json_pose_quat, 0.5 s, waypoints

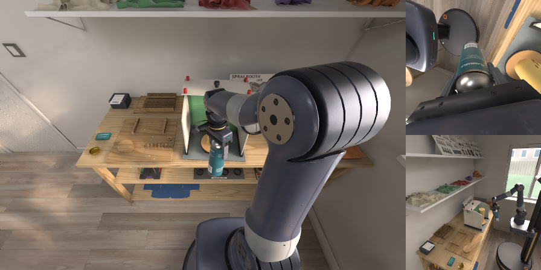R 390 91 265, -18 -9 -98, 80 56 -20, 65. Base. Head 0 49. Camera 19 154 786, 66 0 -75, 0 -100 0
{"arm": {"position": [0.390, 0.091, 0.265], "rotation": [0.057, -0.459, -0.883, 0.082], "gripper": 0.065}, "base": [0.000, 0.000, 0.000], "head": [0.001, 0.849]}

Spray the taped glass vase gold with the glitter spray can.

{"arm": {"position": [0.472, 0.020, 0.207], "rotation": [-0.026, -0.424, -0.904, 0.054], "gripper": 0.055}}
